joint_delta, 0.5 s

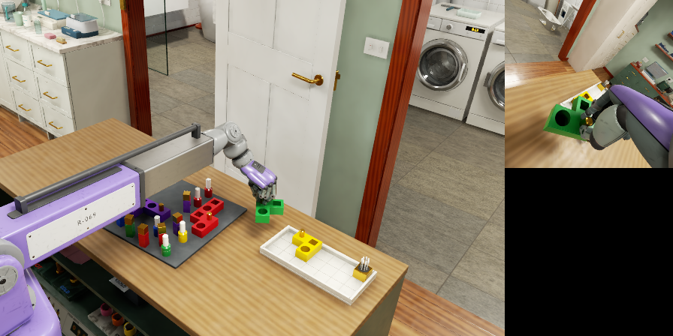R joints -16 87 230 -37 -76 79, 812 107 147, 3 0 -100, 55 -84 2, 6, tips 14 35 122, 24 57 122, 5 55 123, -8 28 65, -17 31 57. Torso joints 702. Base. Camera 9 -794 982, 55 66 -52, 78 -62 5

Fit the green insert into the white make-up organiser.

R525494543487390661494t504521492i498489497m500492496r500500499l501500501 B500500500
